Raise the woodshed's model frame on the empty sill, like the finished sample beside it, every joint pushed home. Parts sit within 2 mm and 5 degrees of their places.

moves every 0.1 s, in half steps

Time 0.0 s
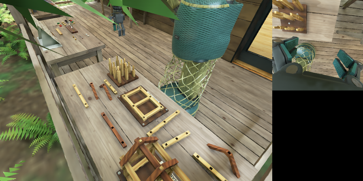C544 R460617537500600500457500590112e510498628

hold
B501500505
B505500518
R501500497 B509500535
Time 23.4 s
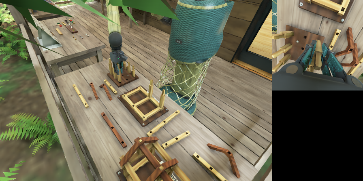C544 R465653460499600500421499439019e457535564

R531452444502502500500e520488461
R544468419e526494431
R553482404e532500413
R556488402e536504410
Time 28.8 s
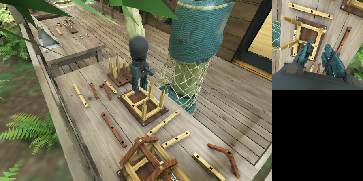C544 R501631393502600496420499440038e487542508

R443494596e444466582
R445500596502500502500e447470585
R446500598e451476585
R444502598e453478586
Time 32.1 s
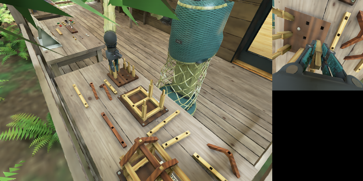C544 R455657474500600500420500440019e451541578

R509446486
R518442469e513478487
R530450440e517482455
R543468417e522488423
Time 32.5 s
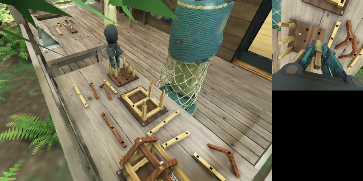C544 R459646465500600500420500440019e454536575

R552482402e526492406
R554488400e528498404
R552488401e528502406
R552490401e531506407
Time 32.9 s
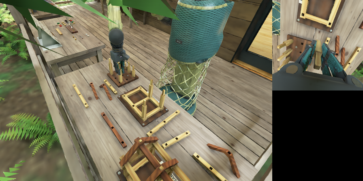C544 R470643443500600501420501440019e460535554

R551490399e535508408
R553492398e537512410
R552490401500502500500e540514411
R552490401e542518413
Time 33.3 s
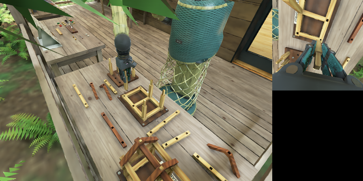C544 R481641421500600502420501440019e468538534

R552492401e547520414
R551498405e547524418
R542514419e540528430
R532528440e529532445
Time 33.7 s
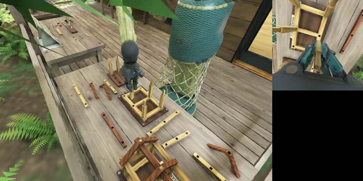C544 R491642404500600502420501440019e478543516

R515532468
R506530489
R500516498
hold
